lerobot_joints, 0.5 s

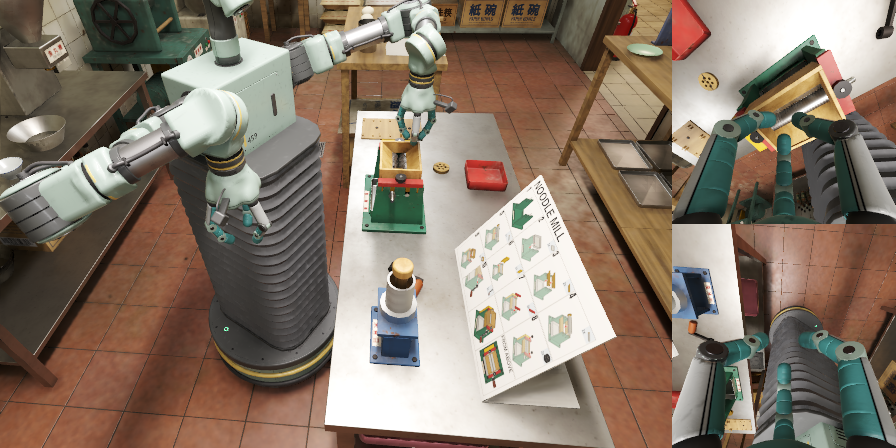R joints 121 66 -91 122 -114 134 7, 352 -322 312, 0 0 -100, -100 -5 0, 40, tips 0 -28 146, 24 14 147, -24 14 146. L joints 112 50 -97 116 -111 114 -37, 424 240 246, -1 0 -100, 43 -90 -1, 22, tips 0 19 147, 17 -10 147, -17 -10 147. Torso joints 366. Base. Camera 819 -670 853, -43 58 -69, 82 57 -3
{"right_j1.pos": 121.2, "right_j2.pos": 65.8, "right_j3.pos": -91.0, "right_j4.pos": 122.2, "right_j5.pos": -113.6, "right_j6.pos": 133.7, "right_j7.pos": 7.4, "right_grip.pos": 28, "right_thumb_x.pos": 0.0, "right_thumb_y.pos": -28.1, "right_thumb_z.pos": 146.1, "right_index_x.pos": 24.3, "right_index_y.pos": 13.5, "right_index_z.pos": 146.7, "right_middle_x.pos": -24.0, "right_middle_y.pos": 14.3, "right_middle_z.pos": 146.3, "left_j1.pos": 111.8, "left_j2.pos": 50.2, "left_j3.pos": -97.0, "left_j4.pos": 115.8, "left_j5.pos": -110.7, "left_j6.pos": 114.1, "left_j7.pos": -37.0, "left_grip.pos": 16, "left_thumb_x.pos": 0.0, "left_thumb_y.pos": 18.6, "left_thumb_z.pos": 146.7, "left_index_x.pos": 16.5, "left_index_y.pos": -9.5, "left_index_z.pos": 146.6, "left_middle_x.pos": -17.2, "left_middle_y.pos": -9.8, "left_middle_z.pos": 146.9, "t1.pos": 366.0, "forward.pos": 0.0, "left.pos": 0.0, "turn_left.pos": 0.0}

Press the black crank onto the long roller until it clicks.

{"right_j1.pos": 121.3, "right_j2.pos": 66.0, "right_j3.pos": -91.0, "right_j4.pos": 122.4, "right_j5.pos": -113.5, "right_j6.pos": 133.7, "right_j7.pos": 7.4, "right_grip.pos": 28, "right_thumb_x.pos": 0.0, "right_thumb_y.pos": -27.6, "right_thumb_z.pos": 145.3, "right_index_x.pos": 24.8, "right_index_y.pos": 12.9, "right_index_z.pos": 146.1, "right_middle_x.pos": -23.5, "right_middle_y.pos": 14.8, "right_middle_z.pos": 146.4, "left_j1.pos": 105.2, "left_j2.pos": 26.2, "left_j3.pos": -98.4, "left_j4.pos": 98.0, "left_j5.pos": -112.8, "left_j6.pos": 109.6, "left_j7.pos": -38.7, "left_grip.pos": 16, "left_thumb_x.pos": 0.0, "left_thumb_y.pos": 18.7, "left_thumb_z.pos": 146.7, "left_index_x.pos": 16.3, "left_index_y.pos": -9.9, "left_index_z.pos": 146.5, "left_middle_x.pos": -17.1, "left_middle_y.pos": -9.3, "left_middle_z.pos": 147.1, "t1.pos": 365.9, "forward.pos": 0.0, "left.pos": -0.1, "turn_left.pos": 0.0}
